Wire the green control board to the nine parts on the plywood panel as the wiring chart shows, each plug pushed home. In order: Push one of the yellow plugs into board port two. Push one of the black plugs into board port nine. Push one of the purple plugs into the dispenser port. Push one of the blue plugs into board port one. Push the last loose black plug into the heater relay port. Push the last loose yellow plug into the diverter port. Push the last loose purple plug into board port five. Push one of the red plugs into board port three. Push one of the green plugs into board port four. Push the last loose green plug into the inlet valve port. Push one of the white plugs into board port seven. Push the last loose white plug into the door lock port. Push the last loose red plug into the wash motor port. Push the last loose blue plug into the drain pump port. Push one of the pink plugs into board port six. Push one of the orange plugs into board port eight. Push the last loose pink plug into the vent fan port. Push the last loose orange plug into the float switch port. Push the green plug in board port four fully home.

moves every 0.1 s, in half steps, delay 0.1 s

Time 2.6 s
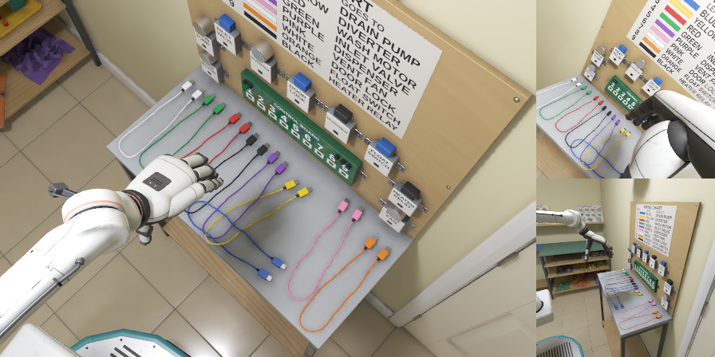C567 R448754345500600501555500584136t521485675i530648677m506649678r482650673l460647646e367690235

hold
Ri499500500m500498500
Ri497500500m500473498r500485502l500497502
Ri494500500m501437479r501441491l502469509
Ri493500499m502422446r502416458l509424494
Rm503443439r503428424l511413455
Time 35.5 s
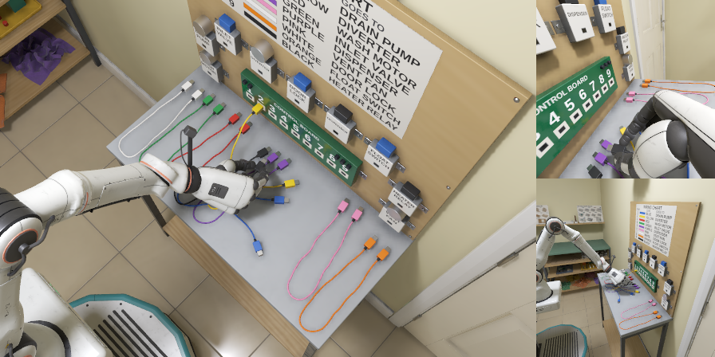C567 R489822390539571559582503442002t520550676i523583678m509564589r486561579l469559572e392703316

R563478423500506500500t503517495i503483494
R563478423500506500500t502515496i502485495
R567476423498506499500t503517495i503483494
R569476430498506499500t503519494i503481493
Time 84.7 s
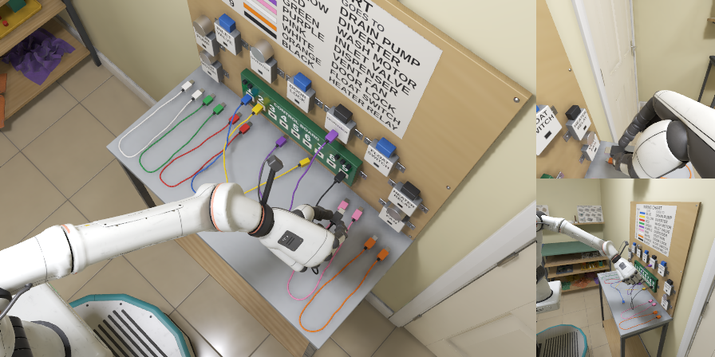C567 R535782341546576546568503427003t521548677i523581679m509564589r485561580l469560572e394695292

R596546482499504497500
R588538505
R576528537501504496500
R560516550
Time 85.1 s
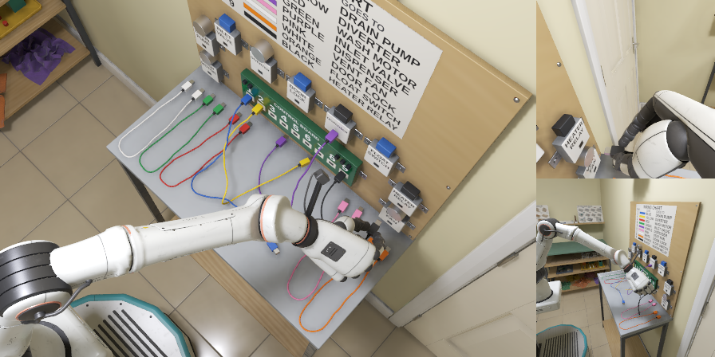C567 R555791342546576545567503426003t521548677i523581679m509564589r485561580l469560572e411705298

R543506544
R524498526
R508496512
Rt502518495i503482494
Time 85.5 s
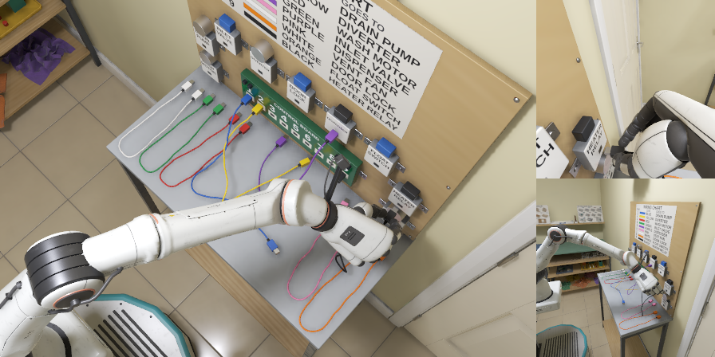C567 R561792348547576545567502425003t521548677i523581679m509564589r485561580l469560572e417710301

Rt501512497i502488496r500501499
R497498501t501510497i501490497
Rt501511497
hold
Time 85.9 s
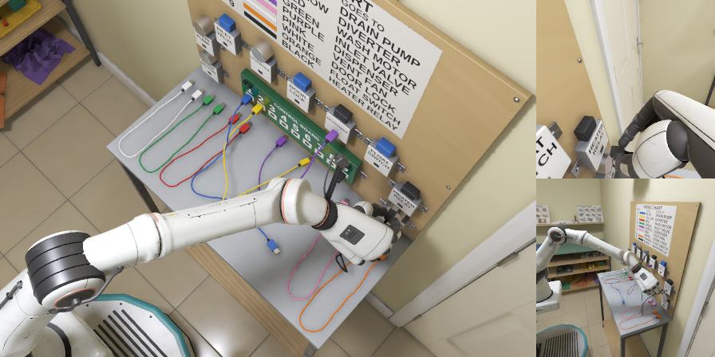C567 R562792349548576545567502425004t521547677i523581679m509564589r486561579l469560572e417711302

R497498501
hold
hold
hold
R503494499502506507500t501513496i502488496
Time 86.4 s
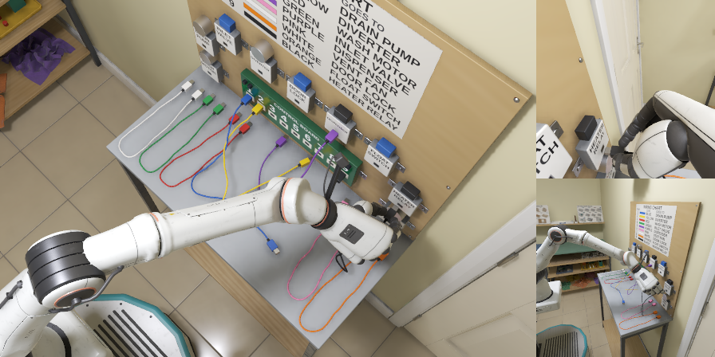C567 R561792349548576545567502425004t521547677i523582679m509564589r486561579l469560572e417711302

R506494500502510511500i502487496
R505496504501508509500t501515496i502486495
R500498504t501517495i502483494
R504498506t502519494i503481493
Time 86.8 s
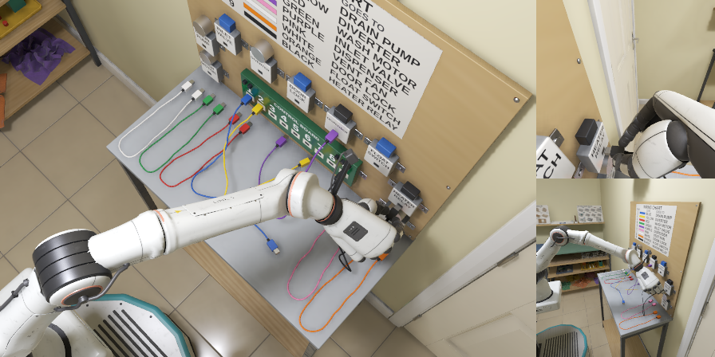C567 R563792349546578543562507422004t521548677i523581679m509564589r486561579l469560572e419713303

R506498507t501514496i502488496
R504498506
hold
Rt502514496i502486495
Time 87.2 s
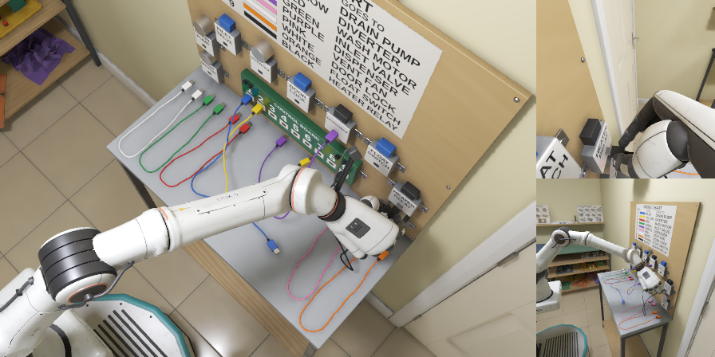C567 R564792351546578543562507422004t520548677i522581679m509564589r486561579l469560572e420715304

Rt502513497i502487496
Rt502514496i502486495
Rt502518495i503482494
R502500505504502500500t503520494i504480493
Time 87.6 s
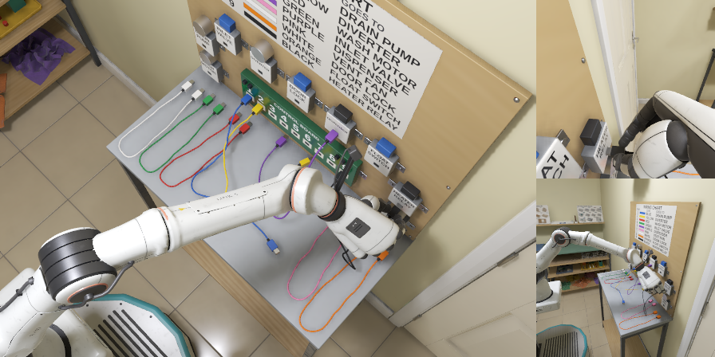C567 R564791351546578543562507422004t520548677i522581679m509564589r486561579l469560572e420715304

R505502508507504498500t503523493i504478492
R505502508507504498500t503525492i504475491
R502500507504502500500t504525491i504474490
R503498510504504501500
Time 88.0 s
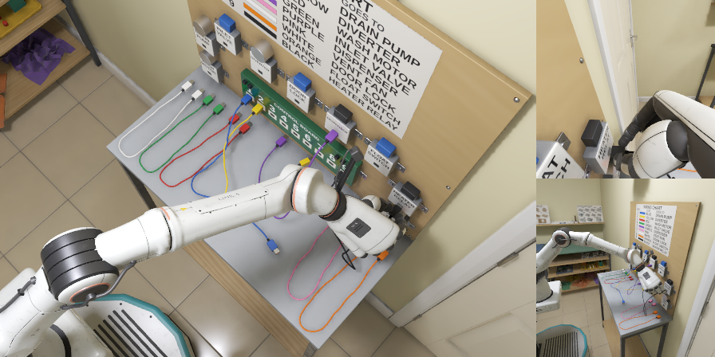C567 R565792351547576544560509421003t519549677i523582679m509564589r486561579l469560572e421715304

R504500512505508504500
R505500515507510505500
R506502517505508504500t507523493
R506502519504504501500
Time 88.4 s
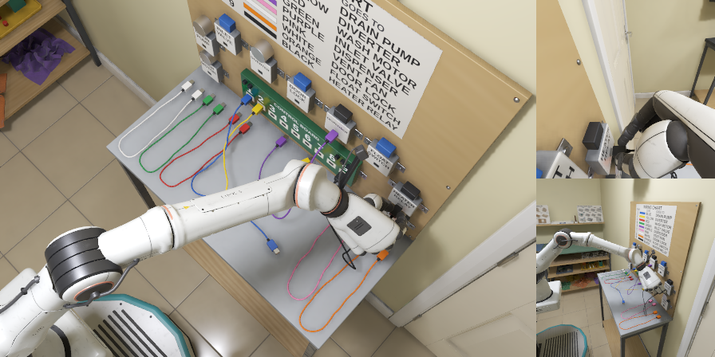C567 R565792352547576544555514418001t516551676i525582679m509564589r486561579l469560572e423718306

R506502519502502501500t507522493
R504504517
hold
hold
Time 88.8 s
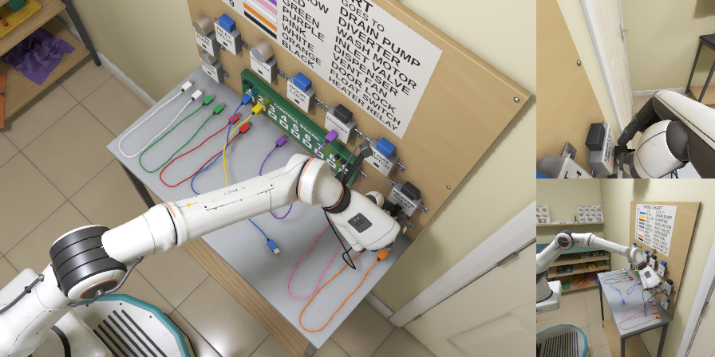C567 R566792353547577543553515416000t515552675i525582679m509564589r486561579l469560572e423719307

R504504517503502499500
R504504518503506499500
R503504520501506498500
R502506518501506498500
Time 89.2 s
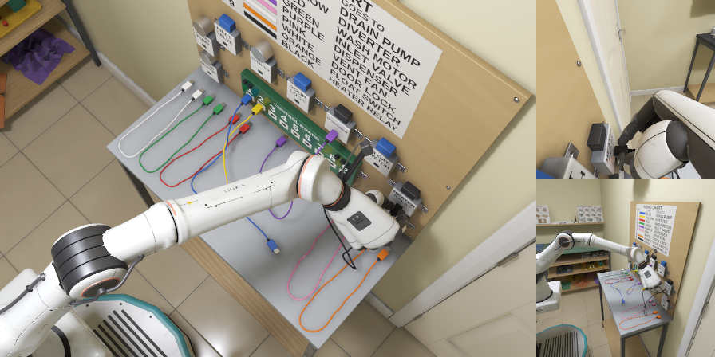C567 R566791354549576542550515415000t514552675i525583679m509564589r486561579l469560572e424720308

hold
hold
R498502506t507516495i501479492
R496498499500500500500t502505499i500493498
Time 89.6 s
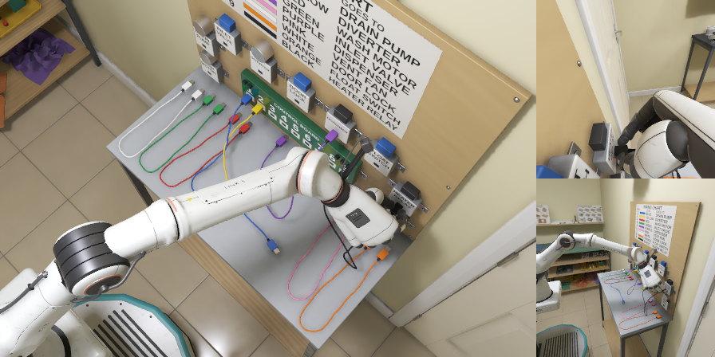C567 R566791354550576541548515414000t514552675i525583679m509564589r486561579l469560572e424720308

R497498497t500499500i500501500
R494496498t500499500i501501500
R487486489t500498500i500501500
R474476478t500498500i500501500
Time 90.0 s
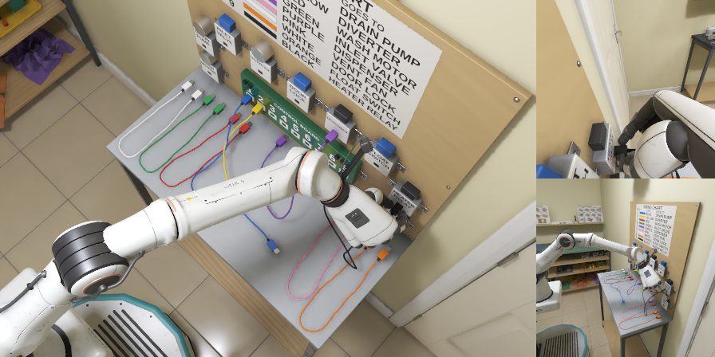C567 R565791354550576541548515414003t514550675i525586680m509564589r486561579l469560572e423719308

R455470466497496497500t501494500i499506499m500499503r500499502l500499502
R438474460495492496500t504491501i498509499m500498507
R419476453493490495500t505493501i497507499m500499508r500497508l501497507
R407476452491488495500t505496501i498503499m500499506r500498505l501498504
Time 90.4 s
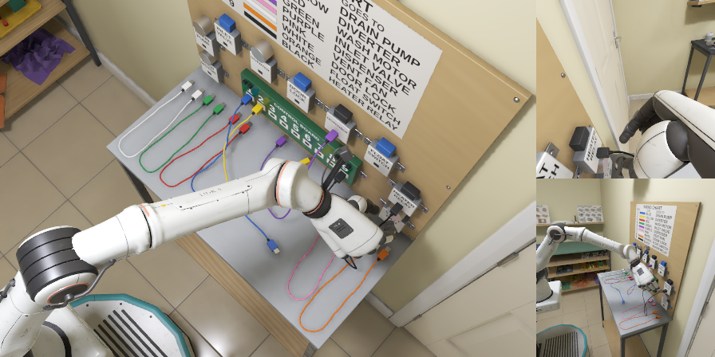C567 R555786346551575541552511415013t516543676i524592679m509562594r486560581l468559574e415709303

R397480472491488495500i498499499m500500503r500498509l501498508
R393488494493490495500t502499500m500500503r500499507l501499506
R398498526494492498500i499499500m500500503r500499507l501499506
R404506552t501500500m500500503r500500503
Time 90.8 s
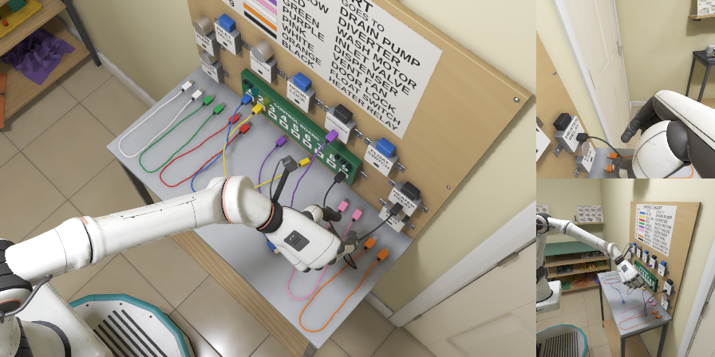C567 R532782342552575542559504420015t520541676i522593678m509562599r486557592l470556583e396696294

R411510567499498502500m500500503
R413512572m500500503
R416512571499498502500m500500503
R417512574499496502500m499500503
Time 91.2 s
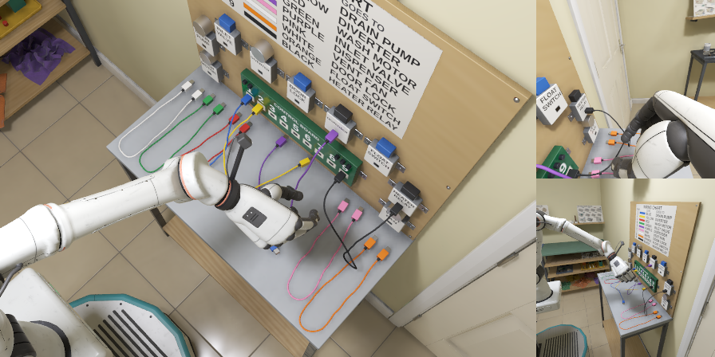C567 R513785356551575542560503420015t521541676i521593678m509561602r486557593l470555584e386693294

R423520576m499500503
R435530578
R456546578501496503500
R482554570
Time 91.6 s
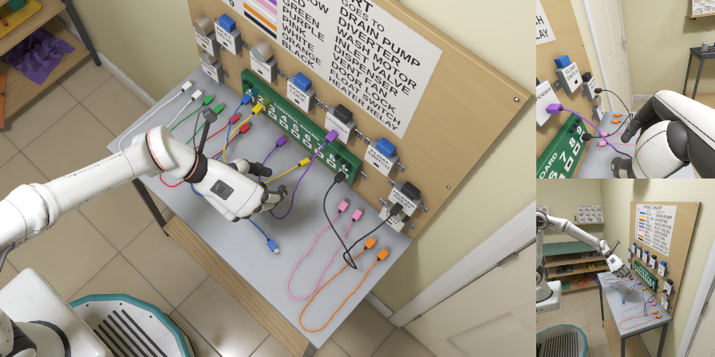C567 R497790372551575542561503421015t521541676i522593678m509561605r486557593l470555584e383693299

R504564563
R520566554
R529568549i500499500
R531568548
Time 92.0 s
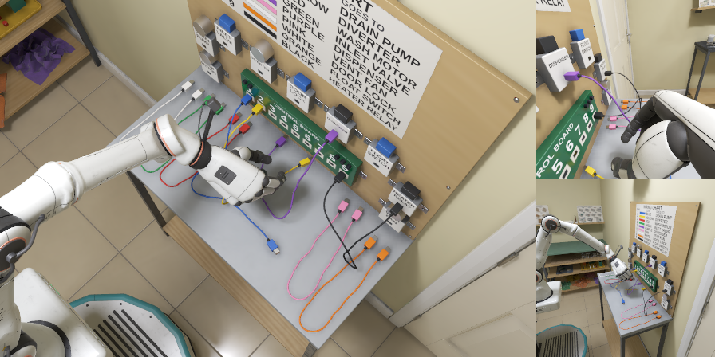C567 R499804386549576542562503422015t521541676i522593678m509561605r486557593l470555584e390700312

R532566546501502498500i501499500
R533564542501506498500m499501500
R537564537503510499500
R538560531503514499500
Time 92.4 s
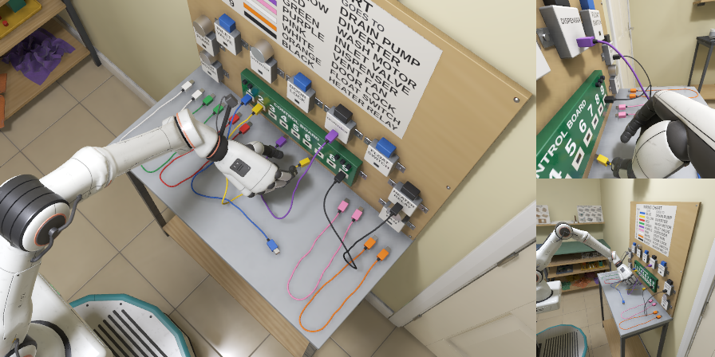C567 R507821397551576540559503419015t521541676i523592678m508562605r486557593l470555584e401715328

R535554526501514498500
R529542519501512498500
R515524510
R504506501500502500500
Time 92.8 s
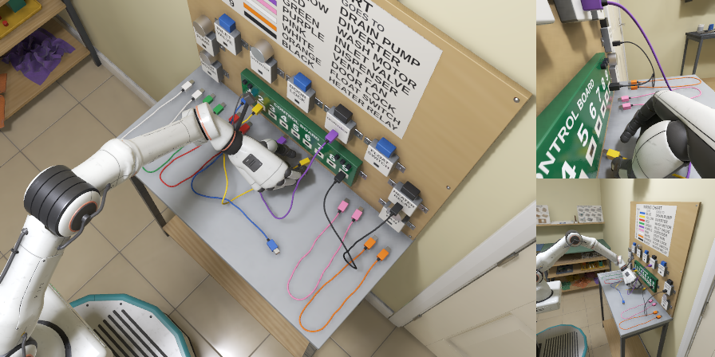C567 R514830401555576536551503414015t521541676i523592678m508562605r486557593l470555584e406725335

Rm499500500
hold
Ri501500500
Rm498500500
R501498498
R501498496i501500500
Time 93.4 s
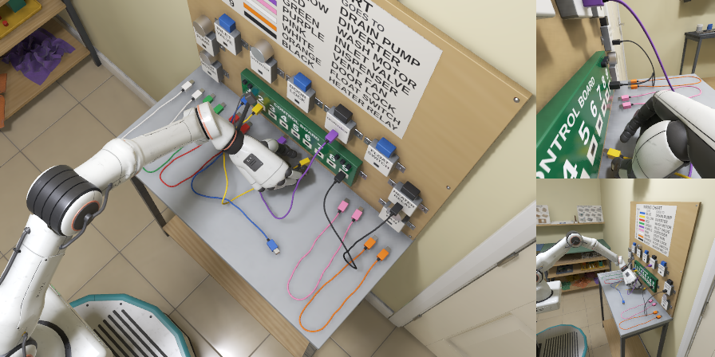C567 R514831401555576535551503414015t521541676i524592678m507562605r486557593l470555584e407727336

R501498496i501500500
Ri501500500m499500500
hold
Ri501501500m499500500
R504504501504504501500m499500500
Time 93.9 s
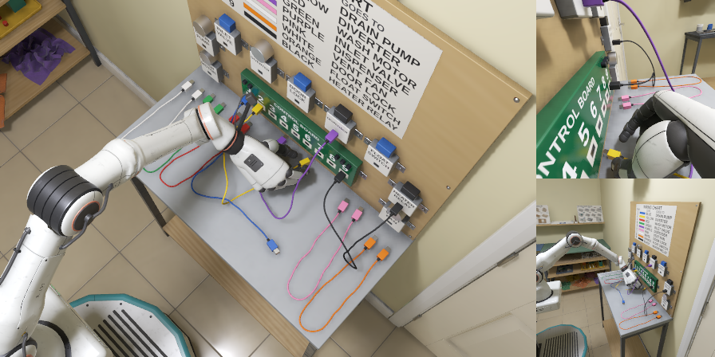C567 R514831401555576535551503414015t521541676i526592678m505562605r486557593l470555584e407727336

R513512505507508503500i501501500m498500500
R515518506507510503500
R507518503506506502500
R500516500
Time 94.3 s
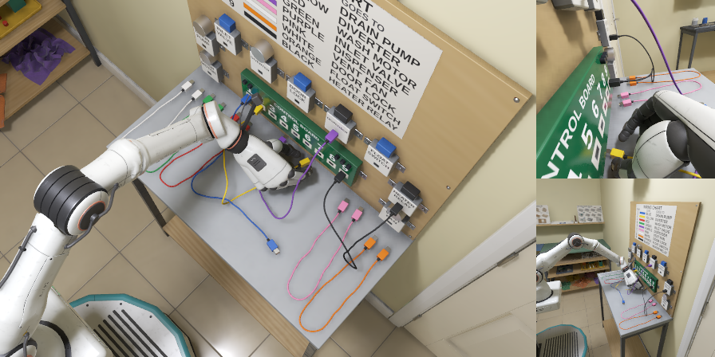C567 R516834402556575536546508412015t521541676i528592678m504562605r486557593l470555584e409731338

R499514497i500501500m499500500
R499512497i501500500
Rm498500500
hold
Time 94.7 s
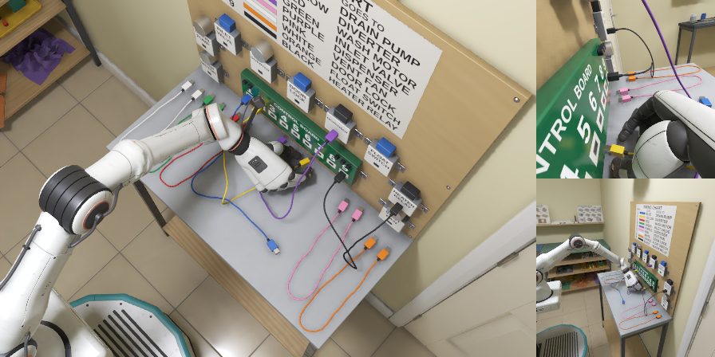C567 R516837402555575536546509412015t521541676i529592678m503562605r486557594l470555584e410732338

Ri500501500
Ri500501500m498500500
R500500500t500505500i499500500m499500500
Ri499500500
R498500499i499500500
Rt499505500
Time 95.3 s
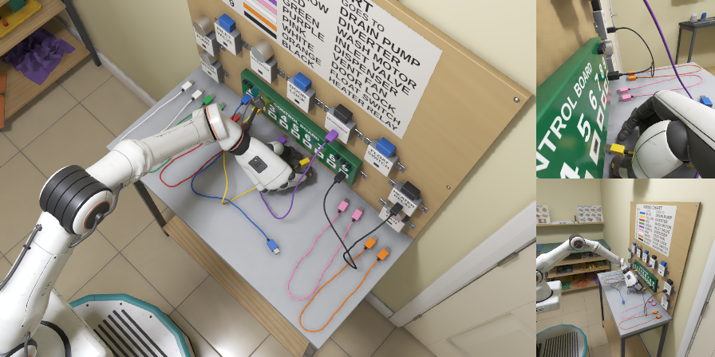C567 R516837402555575536546509412012t522544677i530592678m502562605r486558594l470555585e410732338

hold
Rt499505500i499503500
Rt499505500i499505500
Rt499505500
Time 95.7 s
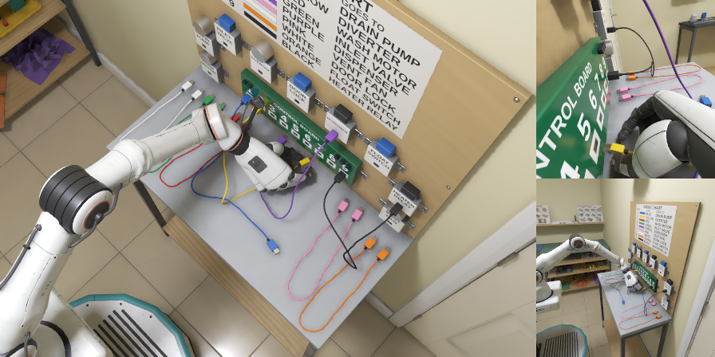C567 R516837402555575536546509412008t523548677i530593678m502562605r486558594l470555585e410732338

Rt498506500i499505500
Rt498506500i499505500
Rt498506499
Rt498507499i499504500
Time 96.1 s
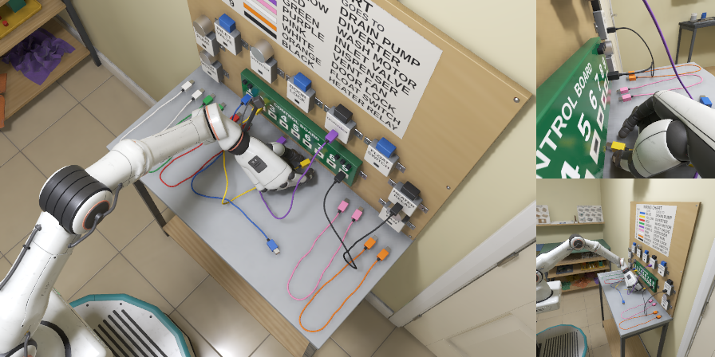C567 R516837402555575536546509412006t523554678i530601678m502562605r486558594l470555585e410732338

Rt499504498i500501499m499500500
Rt499507497i500495498m499500498r500500498l501500498
Rt500511496i501489498m499499495r500500496l501500496
Rt500512496i501488498m500499495
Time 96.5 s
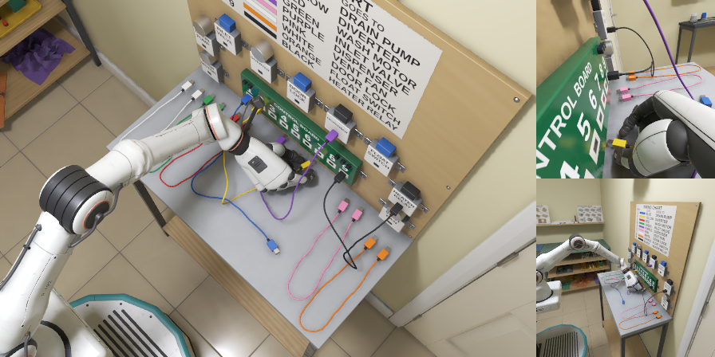C567 R516837402555575536546509412000t523560675i530599677m501562604r486558593l470555584e410732338

Rm500499495r499500496l501501496
Rt499504498i498496499m502499495r500501496l501501496
Rt499498500i495502500m503499495r500501496
Rt499497501m503500495r500501496l500501497
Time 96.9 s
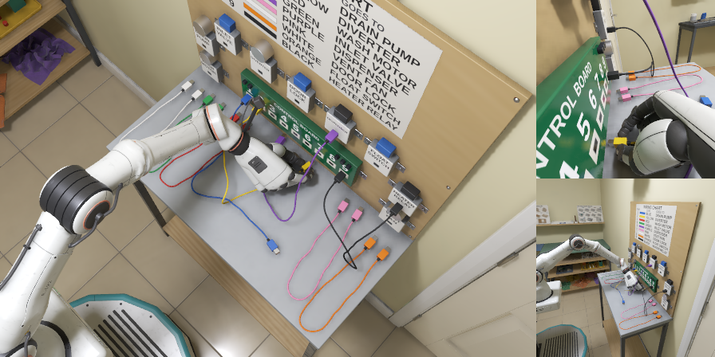C567 R516837402555575536546509412000t523565674i531595677m503560598r485558587l470557578e410732338

Ri496502500m503500496r500501496l500501497
Ri497501500m502501497r500501496l500501497
Rt499500500i498499500m502501497r500501497l500501497
Rt500502499i498498500r500501497l500501498
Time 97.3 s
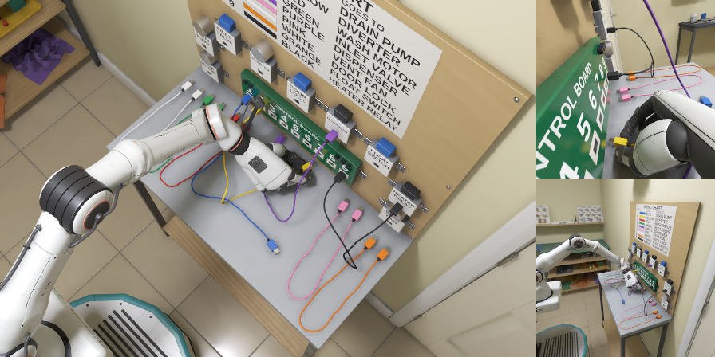C567 R516837402556575536546508412000t522562675i525597677m506561593r486559582l469558574e410732338

R498502499t500504499i498496500m502502498r500502498l500501498
Rt501504498i499495499m501502498l500501499
Rt500505498i499494499m501502498r499502499
Rt501506498i500493499
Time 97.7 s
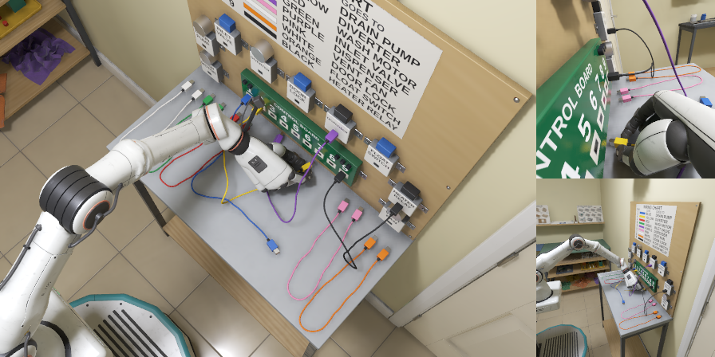C567 R517837402556575536546508412000t522564674i524595677m508563590r486561580l469559572e410732338

Ri500493499
Rt501507498i499492498m501500500
Ri499491498
Rt501508498
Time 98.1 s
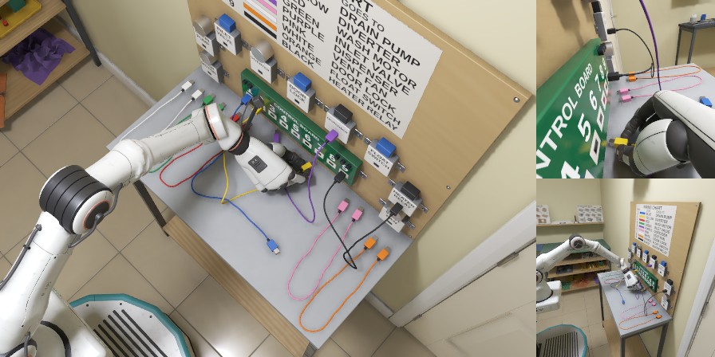C567 R517837402556575536546508412000t522564674i523595677m509564589r485561580l468559572e410733338

hold
Rt501509497
Ri501490498
hold
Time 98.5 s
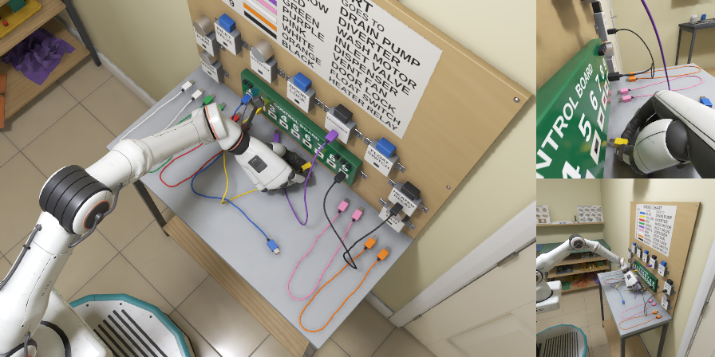C567 R517836402556575536546508412000t521564675i523595677m509564589r485561580l468559572e410732338

hold
hold
hold
hold
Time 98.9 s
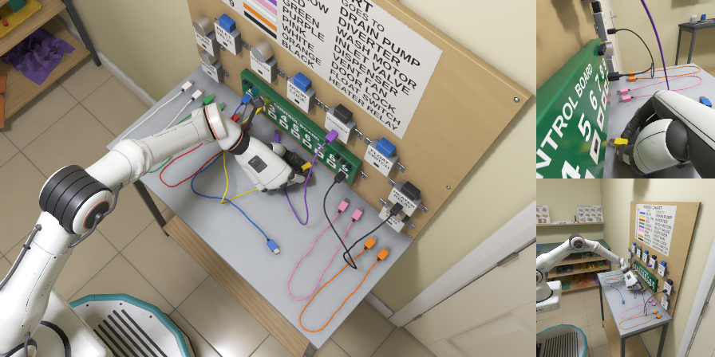C567 R516837402556575536546508412000t521565675i523595677m509564589r485561580l468559572e410732338

R499498497500500500500
hold
hold
hold
Rt500507497i500492498
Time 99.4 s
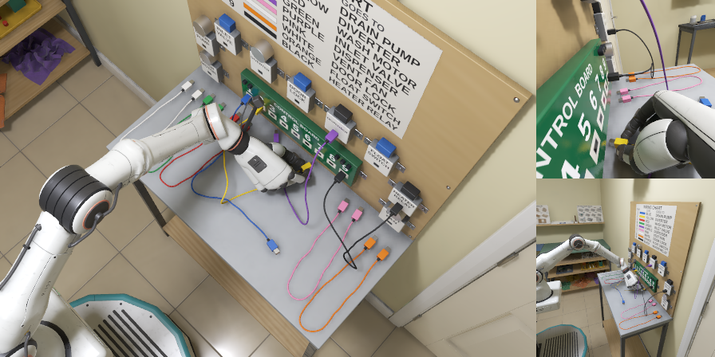C567 R516836402556575536546508412000t521564675i523595677m509564589r485561580l468559572e410732338

R500500500502500501500t500502499i500497499
R500502500t500499500i500501500
hold
Rt500499500i500502500
Rt500498500i500503500
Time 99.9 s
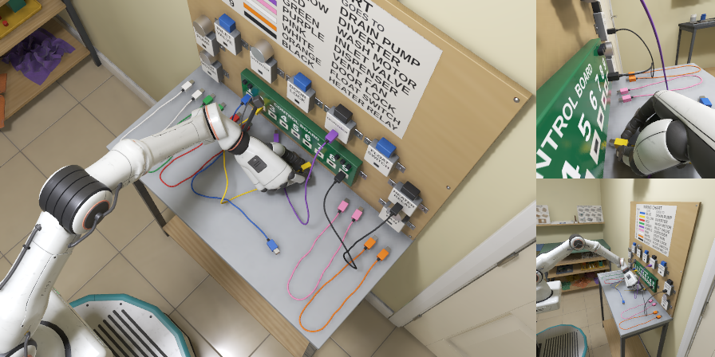C567 R516837402556575536546508412000t521562675i523595677m509564589r485561580l468559572e410732338

Rt501493500i500507500m500499502r501499502l500499502
Rt501483501i499510501m500499508r501500505l499500504
Rt500480502i498512502m500497510r501497508l500499505
Rt500485501i497511502m500498510r500499504l501497508
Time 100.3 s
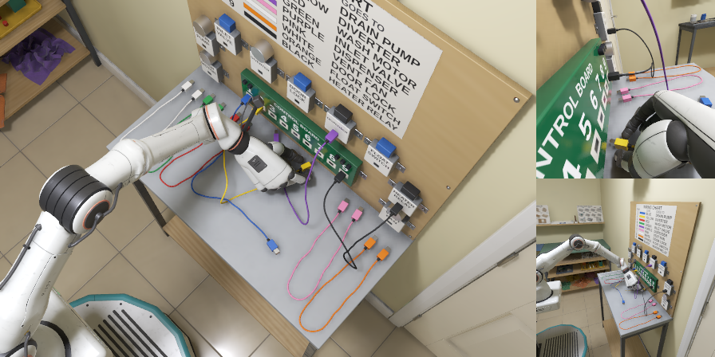C567 R516837403556575536546508412009t522551676i523600677m509562594r486561583l468559575e410732338

Ri497510502m500500508r500496506l502497507
R500502496t500497500i497509501r499498507l501499503
R500500494i497509500m500501503l501500502
R499492487r500500503l501500502
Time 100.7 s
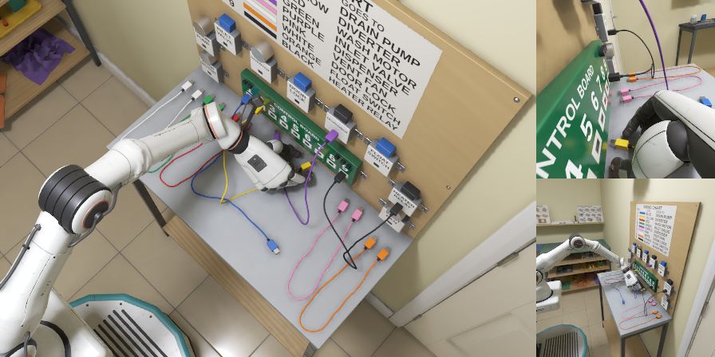C567 R516836403556575536546508412022t521540676i521606678m509562604r486557592l469556582e409732338

R495484479501498503500m500500501
R494474470504488501500i500501500
R495472468504478501500i501494500
R496484477501482503500i502491500
